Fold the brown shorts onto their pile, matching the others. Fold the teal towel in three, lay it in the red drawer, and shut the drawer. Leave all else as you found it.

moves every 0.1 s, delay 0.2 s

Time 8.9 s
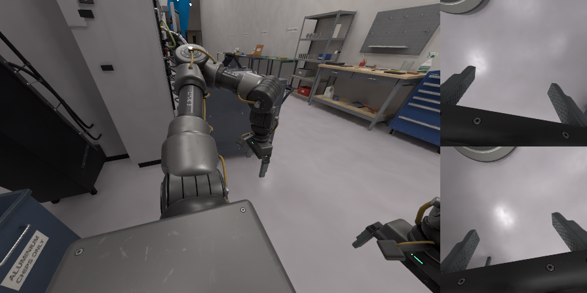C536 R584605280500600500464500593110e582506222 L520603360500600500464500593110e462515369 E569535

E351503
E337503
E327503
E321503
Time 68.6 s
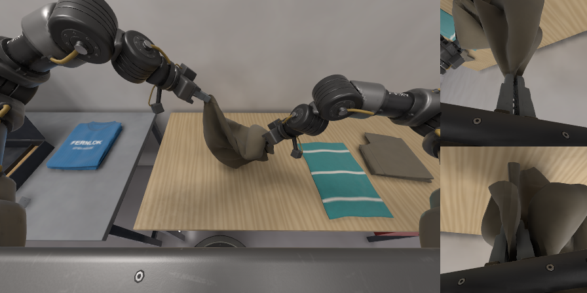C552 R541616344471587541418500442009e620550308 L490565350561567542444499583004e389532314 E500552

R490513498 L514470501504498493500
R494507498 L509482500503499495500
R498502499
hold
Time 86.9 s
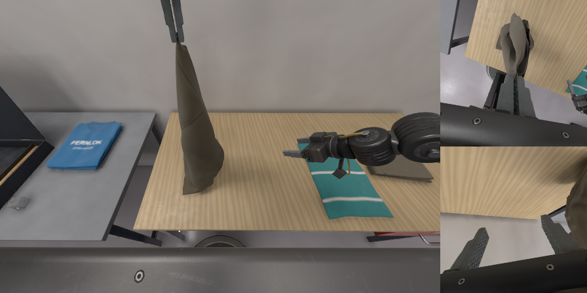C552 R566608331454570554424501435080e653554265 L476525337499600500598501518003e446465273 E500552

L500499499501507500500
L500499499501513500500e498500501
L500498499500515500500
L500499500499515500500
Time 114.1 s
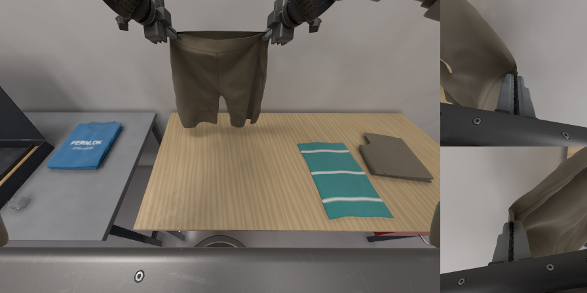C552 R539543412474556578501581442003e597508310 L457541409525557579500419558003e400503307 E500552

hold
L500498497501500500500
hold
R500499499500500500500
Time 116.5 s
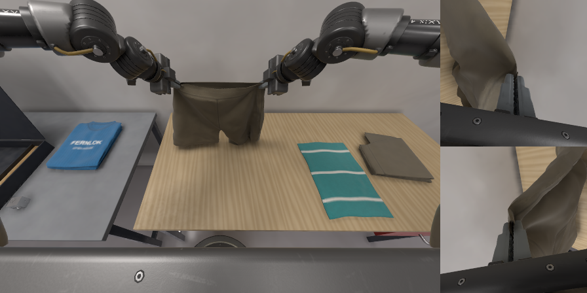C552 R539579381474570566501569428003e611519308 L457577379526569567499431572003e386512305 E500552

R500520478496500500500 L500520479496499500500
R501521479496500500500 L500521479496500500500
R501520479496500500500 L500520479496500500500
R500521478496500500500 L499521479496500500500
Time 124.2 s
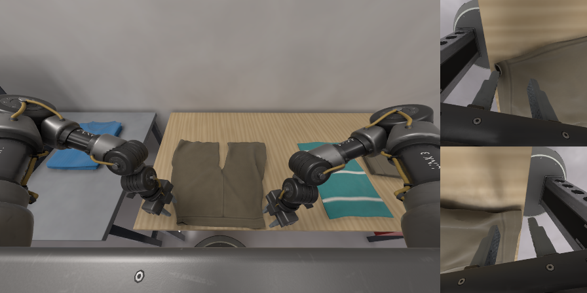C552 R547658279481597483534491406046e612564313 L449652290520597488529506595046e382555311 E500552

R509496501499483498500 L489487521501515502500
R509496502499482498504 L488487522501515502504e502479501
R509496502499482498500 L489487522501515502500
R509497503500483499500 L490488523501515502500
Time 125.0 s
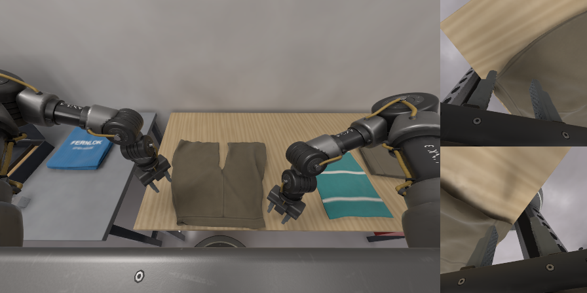C552 R554655281494597476575488435050e609558315 L440643310508599487568504573050e384541312 E500552

R502498500501488502500 L501499533510514504500
R501498500501487502500 L500498534510514504500
R502499500501487502500 L500499534509514503500e511493505
R502499500501488502500 L501499533509514503500
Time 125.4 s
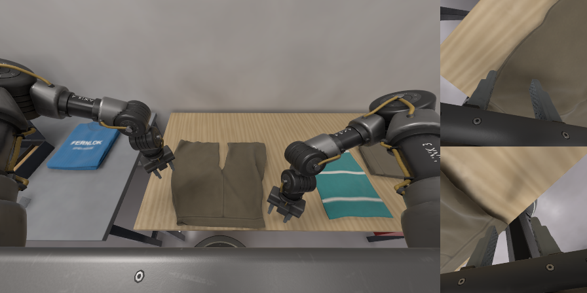C552 R555655281496597477586492450050e608558316 L440643325501600500582499557050e390540315 E500552

R502498500501488502500 L501498534510515503500
R501498500501487501500 L501497534510514503500
R501498500501487501500 L501498533510514503500
R501498500501487502500 L501498533509514504500
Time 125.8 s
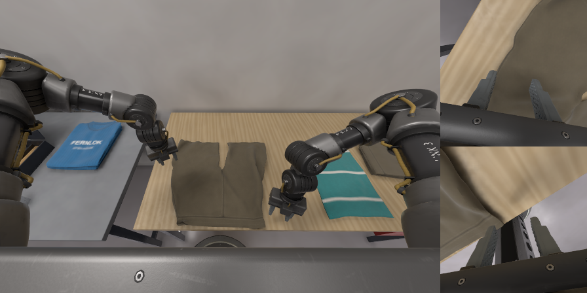C552 R556654281498597477595495468050e607557316 L440642340498599513593496537050e394538317 E500552

R502499500501487502500 L501498534509514504500
R502499500500488502500e498497501 L502498534510514503500e498508500
R502499500500488502500 L502498533510514503500e497511500
R501498500501488502500 L501498531509513503500e499506500
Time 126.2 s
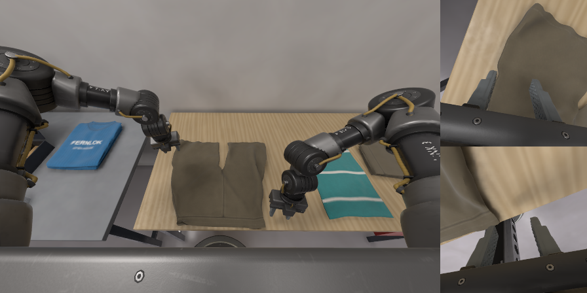C552 R556653281500598478599498487050e606557317 L441641354497596527599498516050e396539318 E500552

R500499500501492501500 L501498519506508501500e500500500
L500499506502503500500e498499499
hold
hold
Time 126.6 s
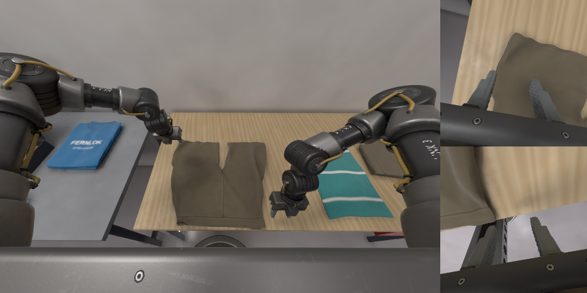C552 R557653281500598479600500501050e606556317 L441640365499593537600500501050e396540318 E500552

hold
hold
L502516511501500500490
L503533523502500500480
L503540527503500500500
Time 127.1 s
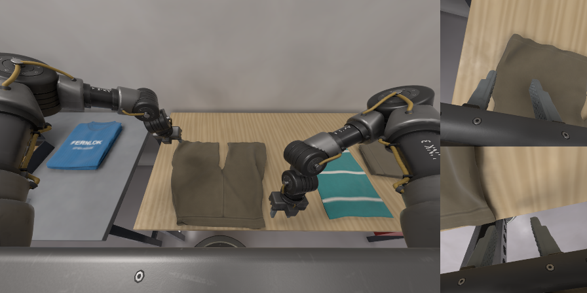C552 R557653281500598479600500501050e606556317 L441641366500593537600500501050e397543319 E500552

L502540528503500500484
L502540527503500500500e515539503
L502536524503500500500e515538501
L501522514
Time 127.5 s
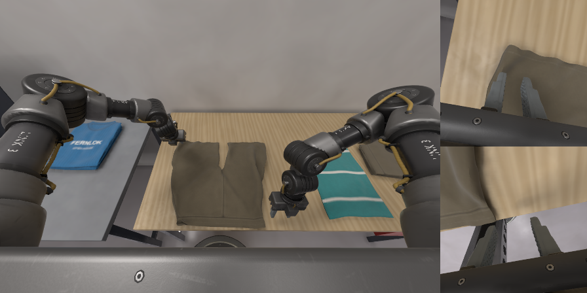C552 R557653281500598479600500501050e606556317 L442658377499592540600500501020e404558321 E500552

L501507505
hold
L500500500
hold
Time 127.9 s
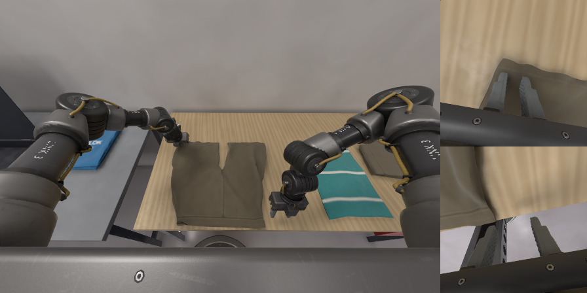C552 R557653281500598479600500501050e606556317 L443666382499591542600500501020e406564321 E500552

hold
L500502500
L500505499
L500506499
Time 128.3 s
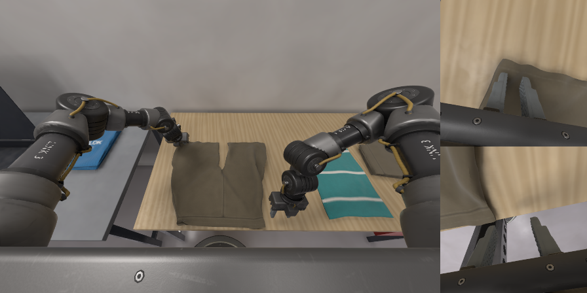C552 R557653281500598479600500501050e606556317 L443666383499591542600500501020e407564321 E500552

L500505500
L500505501
L500505500
L500505500
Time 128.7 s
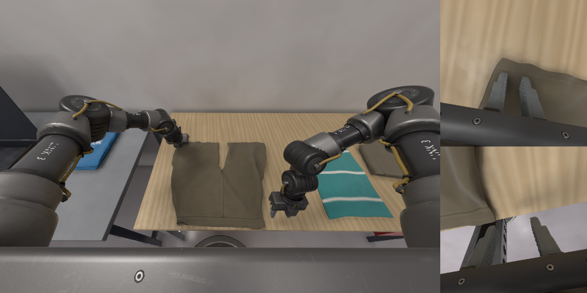C552 R557653281500598479600500501050e606556317 L443669383499591542600500501020e407566321 E500552

L500506500
L500506500
L500505499501500499500
L500505499
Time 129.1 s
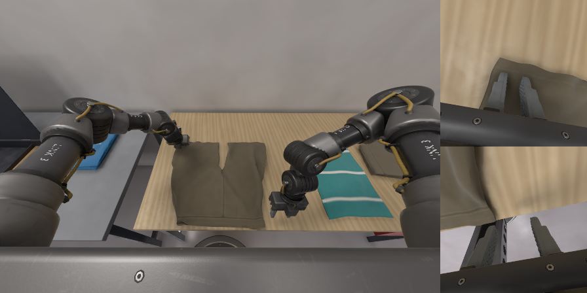C552 R557653281500598479600500501050e606556317 L443671383499591542600500501020e408568321 E500552

L500500500499500500500
hold
hold
hold
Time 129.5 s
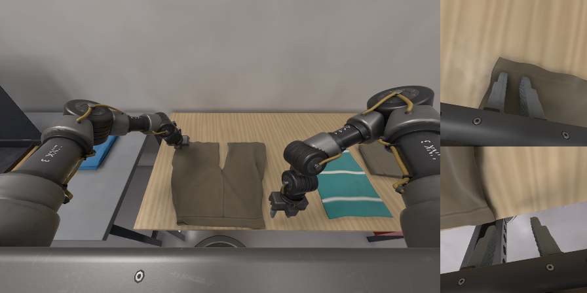C552 R557653281500598479600500501050e606556317 L443671383500591542600500501020e408568321 E500552

hold
hold
L499500499
L496501499501500500500
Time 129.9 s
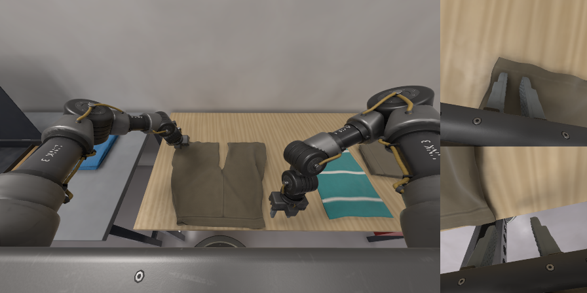C552 R557653281500598479600500501050e606556317 L443671383500591542600500501020e408568321 E500552

L493501499
L492501498
L491501498
L491501499
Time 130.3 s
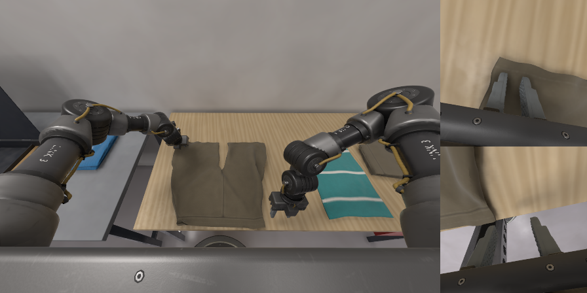C552 R557653281500598479600500501050e605556317 L441671382500590543600500501020e405568320 E500552

L492501499
L492501498
L491501498
L491501499
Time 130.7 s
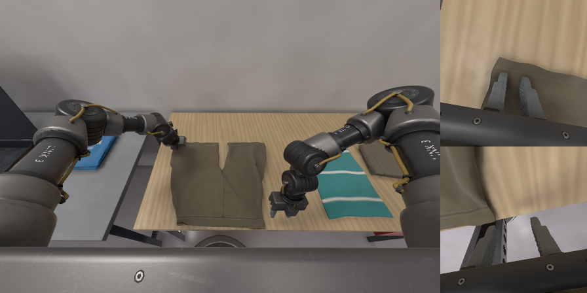C552 R557653281500598479600500501050e605556317 L438671382500590543600500501020e402568319 E500552

L493501499
hold
hold
L499501500
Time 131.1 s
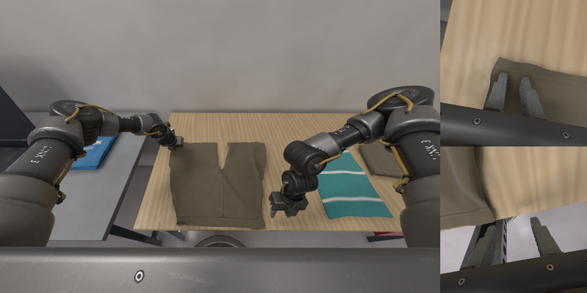C552 R557653281500598479600500501050e606556317 L435671381500590543600500501020e401568319 E500552

hold
R497499502 L499495500499500500503
R493496507 L499484500
R490494511 L500474501500500500505
R488494511 L500471500
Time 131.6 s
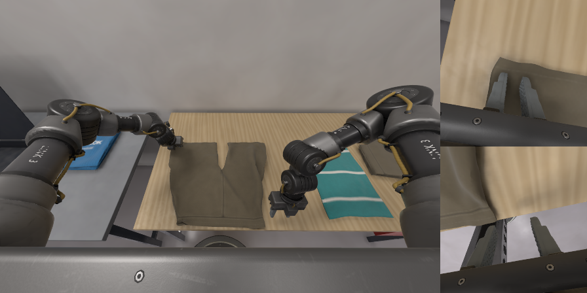C552 R555652282500598479600500501050e604555318 L435668381500591542600500501023e400565319 E500552

R486494509500499500500 L509473500500499500504
R483493506500497500500 L527478502501496500500
R480491504499495500500 L542481504501494500504
R479491504499494500500 L548483504501494501500e541493513
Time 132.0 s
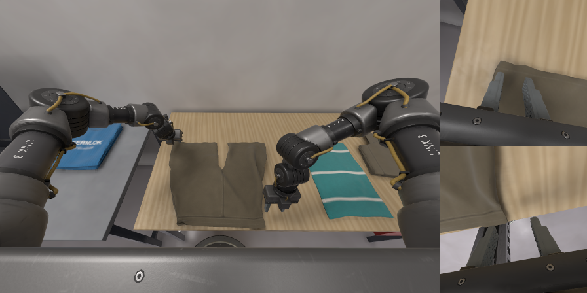C552 R549649287501598479600500503050e598552321 L440657382499590543600499503029e401558320 E500552

R479491503499494500503 L548482505501494501505e544492512
R479491502499494500500 L546482504502494501500e546492510
R479491502500494500500 L545482503502494501504
R478491503500494500500 L546482504502494500500
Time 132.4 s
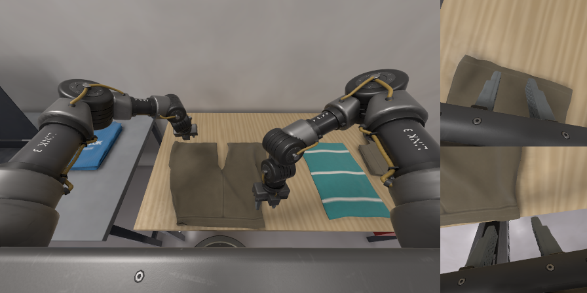C552 R540645288503597478599500512053e587549324 L460649383494589545599500512038e419555325 E500552

R479491503499494500500 L546483504501494500504
R479491504499494500500 L546482503501495501500
R479492503499494500500 L546482503501495501504
R478491503499494501500e478489502 L546482504502494500500
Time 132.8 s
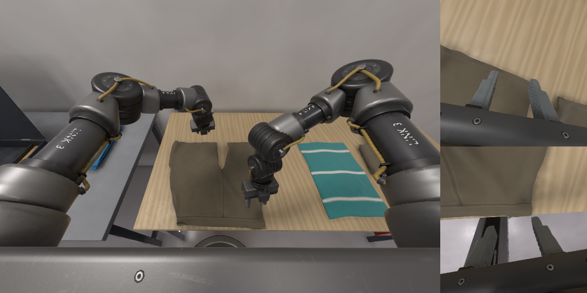C552 R531641289506597477598499521053e576545326 L480641385490588546598500521046e440553326 E500552

R479491503500495500500 L546482503502494500505
R479491503500495500500 L546482503502494500500
R483493502499495500500 L537486502501495501500
R491496501 L520492501
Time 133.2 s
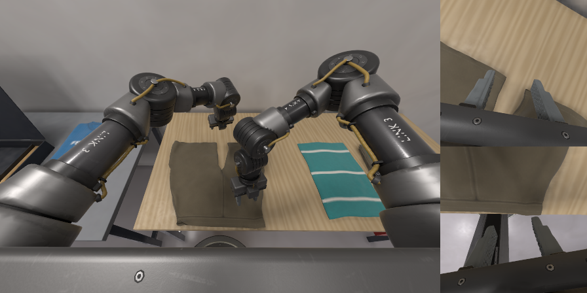C552 R521638290507597477596500529053e566541327 L500634387486587547596500530055e464553322 E500552

hold
hold
hold
hold
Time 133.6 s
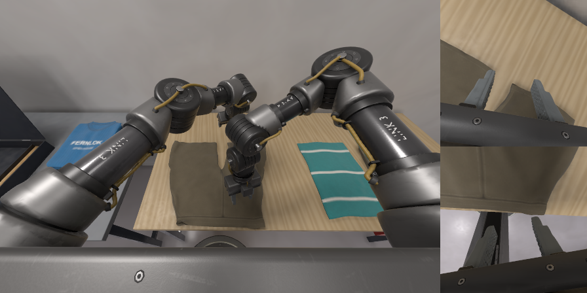C552 R519637291508597477595500531053e563541327 L505632387484587546595501532055e472553318 E500552

hold
B500500492
B500500476
L501500500 B500500458
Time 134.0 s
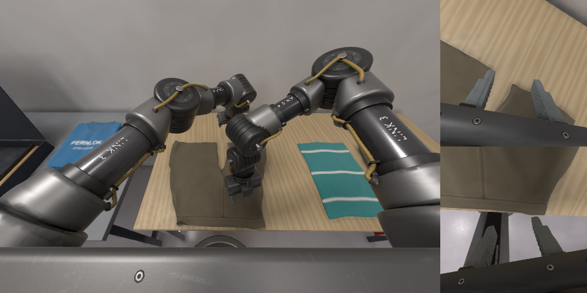C552 R519637291508597477595500531053e564541327 L505632387484587547595501532055e472553318 E500552

B500500446
R503500499 L504500499 B500500438
B500500436
B500500441
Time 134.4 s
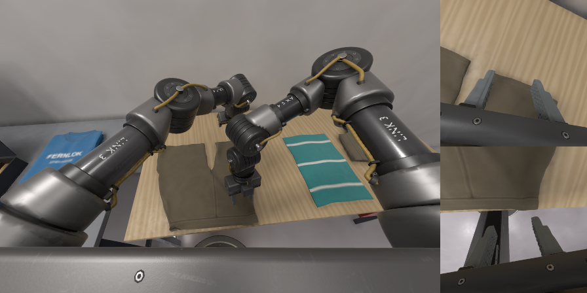C552 R519637291508597476595500531053e564541326 L505632387484587547595501532055e472553318 E500552

B500500451
B500500467
L498500500 B500500484
R498500501 L497500500
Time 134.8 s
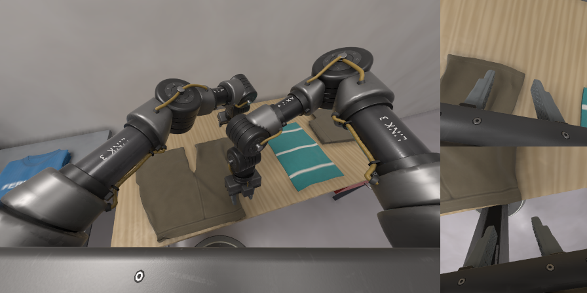C552 R519637291508597477595500531053e563541327 L505632387484587547595501532055e472553318 E500552

hold
hold
hold
hold
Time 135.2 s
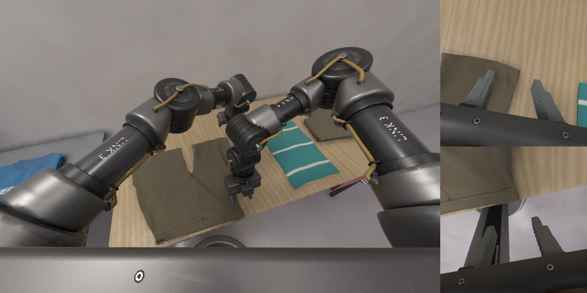C552 R519637291508597477595500531053e564541326 L505632387484587547595501532055e472553318 E500552

hold
hold
hold
R500501500 L500501500
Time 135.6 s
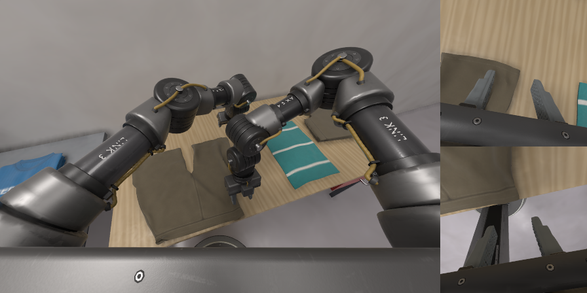C552 R519637291508597477595500531053e564541327 L505632387484587547595501532055e472553318 E500552

R500506500e500507500 L500506500e500507500
R500515500e500515500 L500515499e500514500
R500522500e499521500 L500522500e500521500
R500526500e499525500 L500526501e501525499
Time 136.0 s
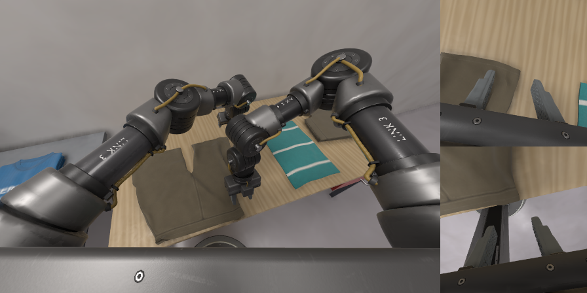C552 R519637291508597477595500531053e564541327 L505633387484587547595501532055e472554319 E500552

R500522500e500522500 L500523500e501522500
R500520500e500521500 L500521499e500521501
R500521499e500521500 L500520499e499521500
R500520499e500520500 L499520500e500520500
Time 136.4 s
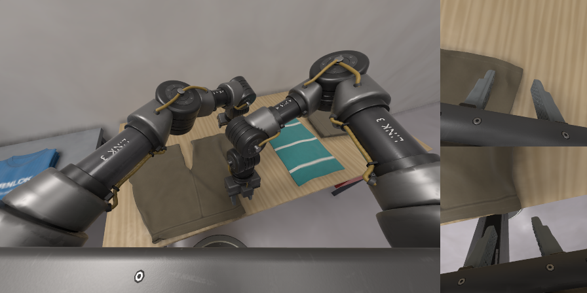C552 R519638291508597477595500531053e564542327 L505634387484587547595501532055e472554318 E500552

R500514500e501515500 L500515500e499516501
R500507500 L500507500e499511501
L500501500e499502500
hold
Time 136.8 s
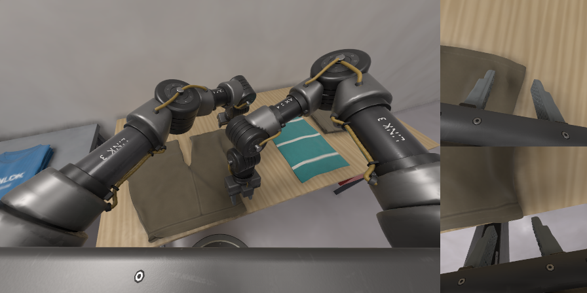C552 R519637291508597476595500531053e564541326 L505632387484587546595501532055e472554318 E500552

hold
hold
R500501501
R500502500 L500502500
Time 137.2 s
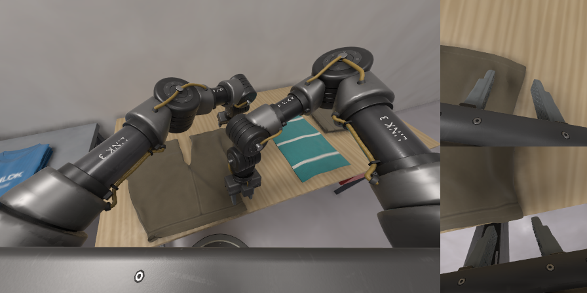C552 R519637291508597477595500531053e564541327 L505632387484587547595501532055e472553319 E500552

R500503499 L500504500
R500504499501500500500 L501505501
R500504500 L501505501
R500504500501500500500 L500506501
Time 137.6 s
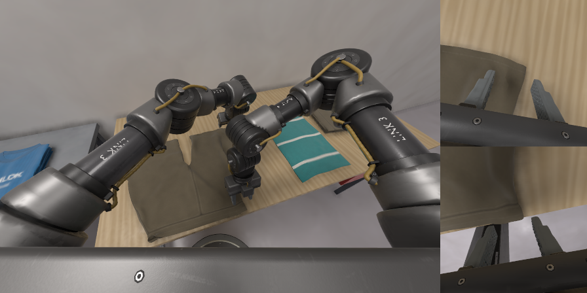C552 R519638291508597477595500531053e564542327 L505633388484587547595501532055e473554318 E500552

R500504500501500501500 L500506501
R500504499 L501506501
R500504499501500500500 L501505501
R500504500 L501505501
